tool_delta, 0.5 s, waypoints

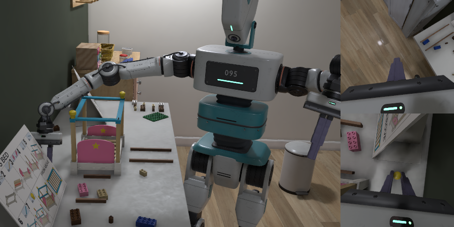R -468 750 1328, 2 94 -34, -100 0 -6, 26. L 423 428 940, -26 94 -23, -92 -17 35, 0. Base. Camera 772, 2 33 94, 100 -6 0

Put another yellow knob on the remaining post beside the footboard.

R517497458501500498474 B500500500
